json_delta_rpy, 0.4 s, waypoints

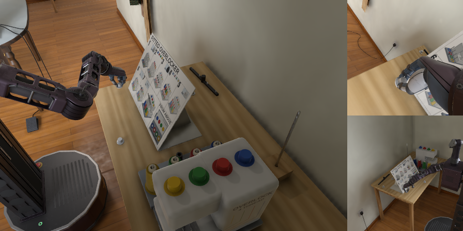R 491 66 53, 0 0 -100, 95 32 0, 10, tips 13 26 104, 20 48 106, 5 49 105, -8 34 51, -18 33 45. Base. Camera 389 -883 769, 26 65 -72, 92 -39 -2

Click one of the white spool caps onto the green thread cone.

{"arm": {"position": {"x": 14.8, "y": -93.2, "z": 30.0}, "rotation": {"roll": 0.2, "pitch": 0.1, "yaw": -6.1}, "grip": 0.00, "thumb": {"thumb_x": 1.7, "thumb_y": 12.5, "thumb_z": -3.8}, "index": {"index_x": -1.1, "index_y": -7.3, "index_z": -3.0}, "middle": {"middle_x": -0.1, "middle_y": -6.0, "middle_z": -2.8}, "ring": {"ring_x": -0.5, "ring_y": 0.6, "ring_z": -2.2}, "little": {"little_x": 0.0, "little_y": 1.3, "little_z": -1.9}}, "base": {"forward": 0.1, "left": 0.1, "turn_left": 0.0}}
